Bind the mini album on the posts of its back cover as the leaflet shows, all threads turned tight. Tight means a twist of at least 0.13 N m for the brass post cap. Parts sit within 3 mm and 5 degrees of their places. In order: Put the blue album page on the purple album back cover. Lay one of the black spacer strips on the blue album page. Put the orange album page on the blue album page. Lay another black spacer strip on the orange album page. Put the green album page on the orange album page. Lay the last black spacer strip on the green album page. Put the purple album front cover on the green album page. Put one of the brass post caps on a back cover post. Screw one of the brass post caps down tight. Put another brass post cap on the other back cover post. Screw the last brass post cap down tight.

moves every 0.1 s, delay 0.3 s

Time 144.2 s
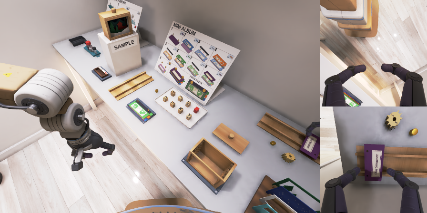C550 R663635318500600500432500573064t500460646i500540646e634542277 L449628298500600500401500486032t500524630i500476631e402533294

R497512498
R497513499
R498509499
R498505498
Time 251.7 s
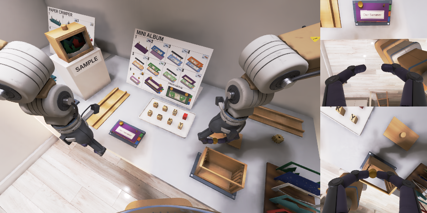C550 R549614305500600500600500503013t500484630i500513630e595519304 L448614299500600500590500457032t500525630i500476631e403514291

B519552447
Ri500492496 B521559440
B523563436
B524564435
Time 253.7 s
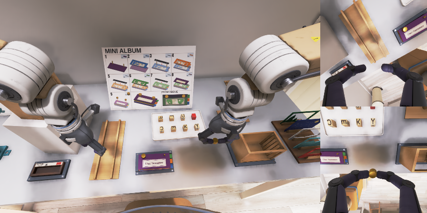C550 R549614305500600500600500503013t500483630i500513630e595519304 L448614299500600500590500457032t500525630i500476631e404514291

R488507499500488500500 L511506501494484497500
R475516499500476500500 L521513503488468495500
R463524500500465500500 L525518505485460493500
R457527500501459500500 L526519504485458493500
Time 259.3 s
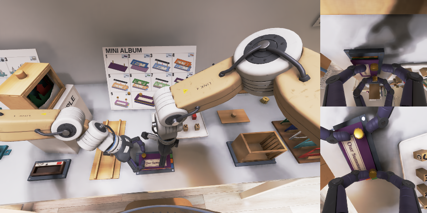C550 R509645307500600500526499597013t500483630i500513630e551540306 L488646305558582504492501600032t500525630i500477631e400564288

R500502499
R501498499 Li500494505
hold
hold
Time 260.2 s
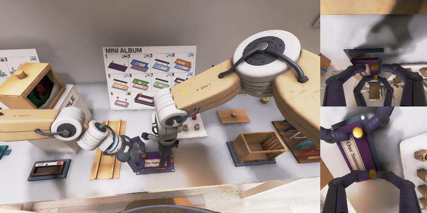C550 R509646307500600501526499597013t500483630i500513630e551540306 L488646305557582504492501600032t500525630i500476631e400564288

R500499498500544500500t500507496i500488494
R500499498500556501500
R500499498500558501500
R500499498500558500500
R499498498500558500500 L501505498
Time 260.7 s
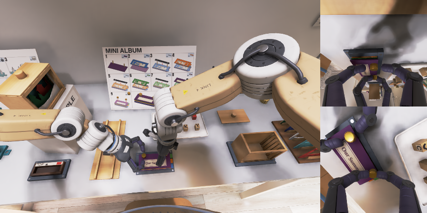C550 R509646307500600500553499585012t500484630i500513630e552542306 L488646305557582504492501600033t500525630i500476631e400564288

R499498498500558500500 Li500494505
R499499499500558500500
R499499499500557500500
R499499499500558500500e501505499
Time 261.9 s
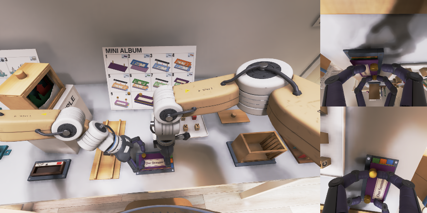C550 R508646306500600500513500401012t500484630i500513631e555553306 L488646305558582504492501600032t500525630i500476630e400564288

R501499500500558500500e500501500
R502499500500557500500e499499500
R502499500500557500500e500500500
R502499500500557500500e500500500
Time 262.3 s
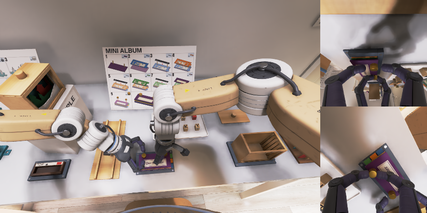C550 R508646307500600500435500424012t500484630i500512631e556554306 L488646305558582504492501600032t500525630i500476630e400564288

R502499499500558500500e500501500
R502499499500558500500e500500500
R502499499500558500500e500500500
R501499498500553500500e500500500
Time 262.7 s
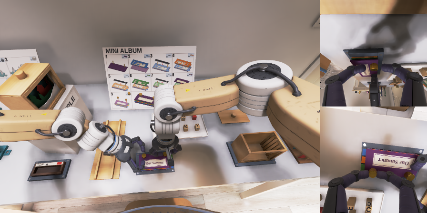C550 R508646307500600500400500494012t500483630i500512631e556553306 L488646305558582504492501600032t500525630i500476630e400564288

R501499498500534500500
R500499498500513500500
Li500493506
hold
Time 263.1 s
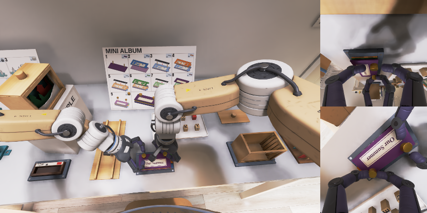C550 R509646307500600500427500569012t500483630i500512630e556553306 L488646305558582504492501600032t500525630i500476630e400564288

R501499499500500500500
hold
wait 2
Rt500506497i500490494
Rt500503499i500495498
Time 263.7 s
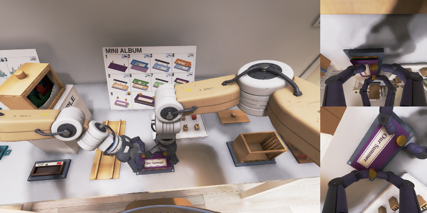C550 R509646307500600500436500577012t500483630i500512630e556554306 L488646305558582504492501600032t500525630i500476630e400564288

Rt500499500i500501500
Rt500497500i500503500
Rt500495500i500505500
Rt500490501i500512500
Rt500493500
Rt500497500i500507500
Rt500501499i500502500
hold
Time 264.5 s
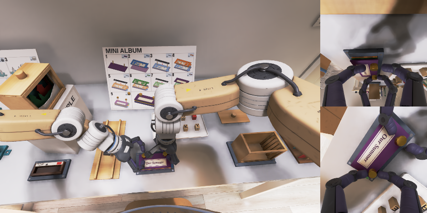C550 R509646307500600500436500577023t500478630i500517631e556554306 L488646305558582504492501600032t500525630i500476630e400564288

Rt500501500
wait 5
R502499499
hold
hold
hold
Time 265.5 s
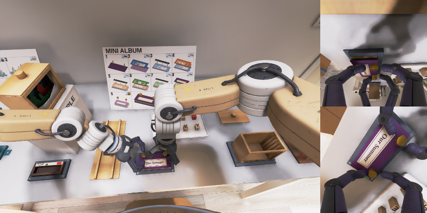C550 R509646307500600500436500577032t500475630i500524631e556554306 L488646305558582504492501600032t500525630i500476630e400564288

R499498497i500499500 Li500493505
R497498495t500503499i500495498
Rt500504500i500496500
Rt500502499i500496499
Rt500502501i500499501
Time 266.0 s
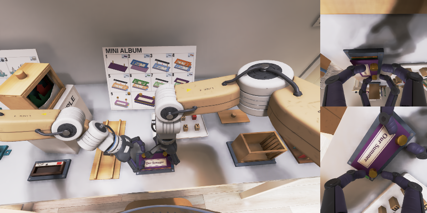C550 R509646307500600500436500577032t500475630i500524631e556554306 L488646305558582504492501600032t500525630i500476630e400564288

Rt500501499i500497499
R501499499500496501500t500499500i500500501 L500504498
R501499499500477501500t500502499i500495499
R501499499500456500500t500501501i500501501 L500505498
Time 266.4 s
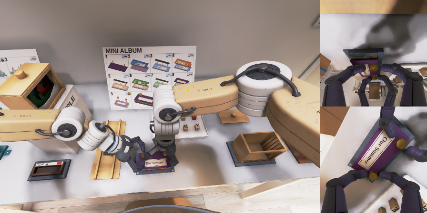C550 R508646306500600500436500577025t500479630i500520630e556554306 L488646305558582504492501600033t500525630i500475630e400564288

R500498499501445500500
R501498499501444500500e494485501
R502499499500443500500
R501499499500442500500
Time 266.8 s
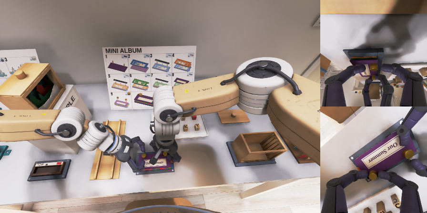C550 R508646306500600500411500545021t500480630i500518630e555552306 L488646305558582504492501600033t500525630i500475630e400564288

R501499499500442500500e492486500
R501499499500442500500
R501499499500443500500
R501498500500443500500e497494499
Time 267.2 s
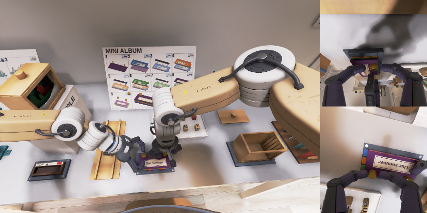C550 R508646306500600500406500466023t500480630i500519631e553547306 L488646305558582504492501600033t500525630i500475630e400564288

R501498499500443500500e500501500
R501499499500443500500e501502500
R501500499500443500500e499502500
R501499499500442500500e499501500
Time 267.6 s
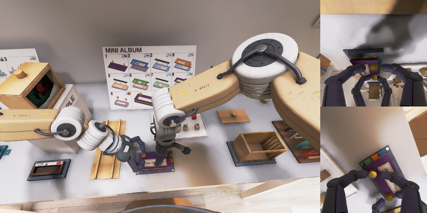C550 R508646306500600500461500408023t500480630i500520631e550542306 L488646305558582504492501600033t500525630i500475630e400564288

R501498499500443500500e501501500 Li500494505
R502499499500443500500e499500500
R501499499500442500500e500498499
R501499499500442500500e499501500
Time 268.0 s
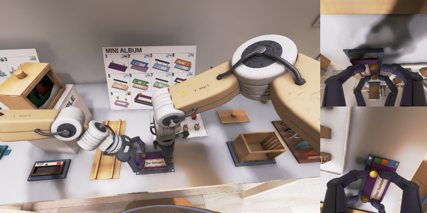C550 R508646306500600500541500409023t500480630i500520631e550542306 L488646305558582504492501600033t500525630i500475630e400564288

R501499499500443501500e502499500
R501499499500443501500e502499500 Li500495506
R501498499501443500500e499501500
R501500498501443500500e500502500
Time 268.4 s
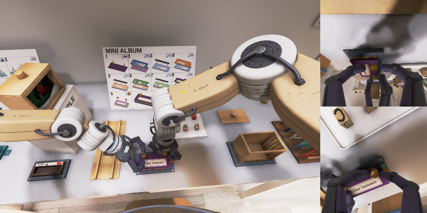C550 R508646306501600500595499468023t500480630i500520631e550542306 L488646305558582504492501600033t500525630i500476630e400564288

R501499499500444500500e500501500
R501498500500442500500e501500500
R501499499500443500500 Li500494505
R501499499500446500500
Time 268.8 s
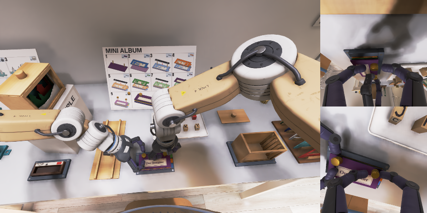C550 R508646306500600500588500547023t500480630i500520631e550542306 L488646305558582504492501600032t500525630i500476631e400564288

R501499499500466500500
hold
R501499499500498501500 Li500494505
hold
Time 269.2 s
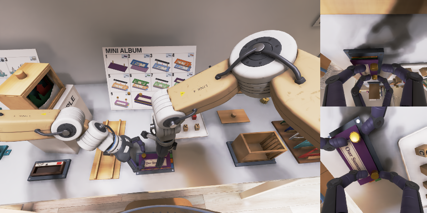C550 R508646306500600500531500595023t500480630i500520631e549540305 L488646305558582504492501600032t500525630i500476631e400564288

hold
hold
R502498500
R503498500t500505500i500495500
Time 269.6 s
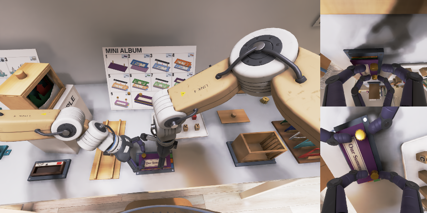C550 R508646306500600500526500597023t500480630i500520631e549539305 L488646305558582504492501600032t500525630i500476631e400564288

hold
Ri500495500 Li500494504
Rt500503500i500500499
Rt500498499i500498499
Rt500501498i500494497 L500504498
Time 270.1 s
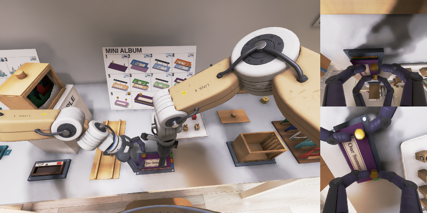C550 R509646306500600500526500596016t500484630i500517631e549539306 L488646305558582504492501600032t500525630i500476631e400564288

Rt500504497i500490495
R501499499t500506497i500488494 L500505498
R501499499500503500500
R501499499500522500500t500506497i500489495
R501499499500544500500
R501499499500554500500
R501499499500557500500
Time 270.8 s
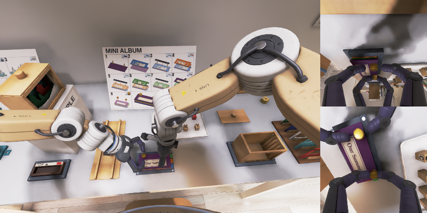C550 R509646306500600500528500596013t500485629i500514630e549539305 L488646305558582504492501600033t500525630i500475630e400564287

R501499499500558500500
R500499499500558500500 Li500494505
R500499499500558500500
R500498499500557500500
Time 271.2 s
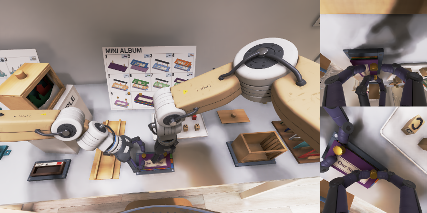C550 R509646306500600500583500556012t500485629i500514630e552544306 L488646305558582504492501600033t500525630i500475630e400564287

R500499499500556500500
R500499499500557500500e503509499
R501499499500558500500 Li500495505
R501499499500558500500e500501500
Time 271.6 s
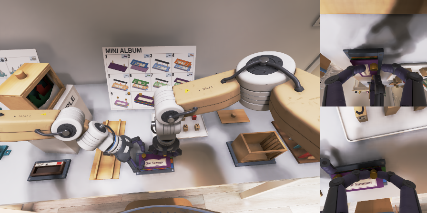C550 R509646306500600500597500478012t500485629i500514630e555550306 L488646305558582504492501600033t500525630i500476630e400564287

R500499499500557500500e498498500
R500499499500557500500e498498500
R500499499500557500500e499498500
R501499499500556500500
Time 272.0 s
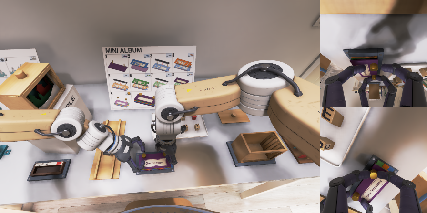C550 R509646306500600500550500413012t500485629i500514630e556553306 L488646305558582504492501600032t500525630i500476630e400564288

R501498499500556500500e499501500 Li500494506
R501499499500558500500
R500499499500558500500e498498500
R501499499500558500500e498498500
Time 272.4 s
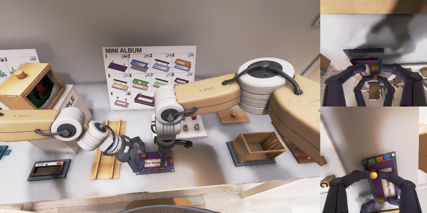C550 R509646306500600500471500404012t500485629i500514630e556553306 L488646305558582504492501600032t500525630i500476630e400564288

R501499499500558500500e498498500
R501499499500557500500e499499500
R501499499500557500500e499500500
R501499499500557500500e499499500
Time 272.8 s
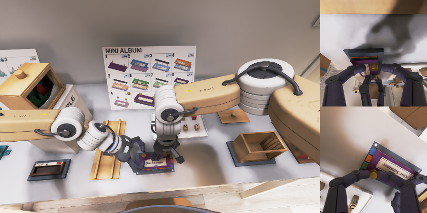C550 R509646306500600500410500456012t500485629i500514630e556553306 L488646305558582504492501600032t500525630i500476631e400564288

R501499499500557500500
R501499499500553500500e500499500
R501499499500535500500
R501498499500514500500 Li500494505
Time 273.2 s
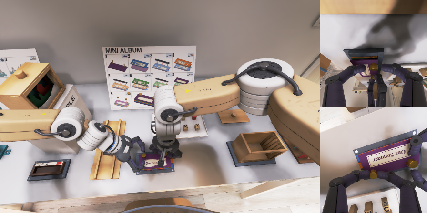C550 R509646306500600500407500536012t500485629i500514630e556553306 L488646305558582504492501600032t500525630i500476631e400564288

hold
hold
R501499499t500504498i500492496
Rt500502499i500497499
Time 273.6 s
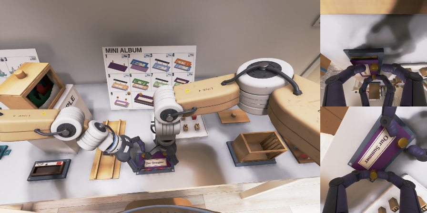C550 R509646306500600500436500577012t500485629i500514630e556553306 L488646305558582504492501600032t500525630i500476631e400564288

Rt500499500i500501500
Rt500497500i500503500
Rt500495500i500504500
hold
Rt500498500i500503500
hold
R501499499500496500500
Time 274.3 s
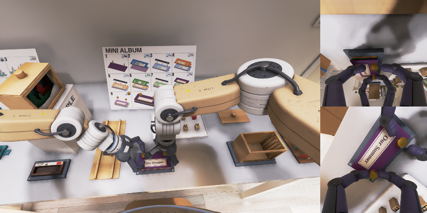C550 R509646306500600500436500577018t500482629i500516631e556553306 L488646305558582504492501600032t500525630i500476631e400564288

R501499499500477500500i500501500
R501499499500457500500
R501498499500446500500e495485501
R501498499500442500500
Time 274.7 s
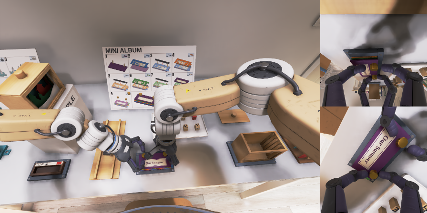C550 R509646306500600500435500576023t500480629i500519631e556553306 L488646305558582504492501600032t500525630i500476631e400564288

R501499499500443500500
R501499499500443500500
R501499499500443500500e491485499
R501499499499443500500e493489499
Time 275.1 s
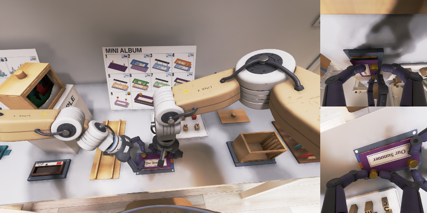C550 R509646307500600501401500516023t500480629i500520631e554548306 L488646305558582504492501600032t500525630i500476631e400564288

R501498499500443500500 Li500494504
R501498499500443500500e499499500
R501499499500443500500e501502500
R501499499500442500500e500501500 L500504498
